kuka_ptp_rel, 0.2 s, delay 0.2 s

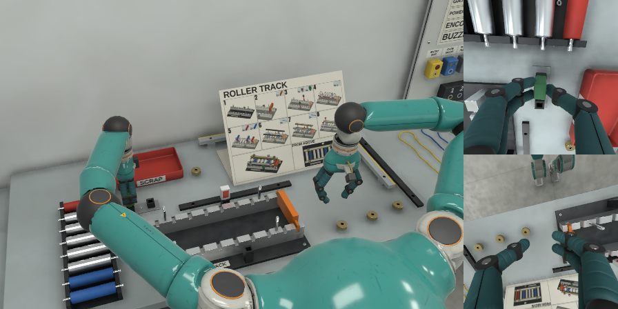R joints 125 76 -70 129 117 -93 3, 358 -155 172, 0 1 -100, 17 98 1, 35, tips 0 -26 145, 12 26 146, -12 26 146. L joints 109 64 -81 60 -81 88 20, 635 346 61, 0 1 -100, 100 0 0, 12, tips 0 14 144, 12 -15 146, -12 -15 146. Torso joints 405. Base. Camera -404 377 1003, 75 -25 -62, -31 -95 0

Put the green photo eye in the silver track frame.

L: PTP_REL {A1 2.12, A2 1.29, A3 1.31, A4 5.38, A5 0.43, A6 2.37, A7 -5.49}
L: GRIP(0.0)
L: SET_thumb({thumb_x 0.0, thumb_y 1.2, thumb_z 1.3})
L: SET_index({index_x 0.0, index_y -1.0, index_z 0.5})
L: SET_middle({middle_x 0.0, middle_y -1.0, middle_z 0.5})
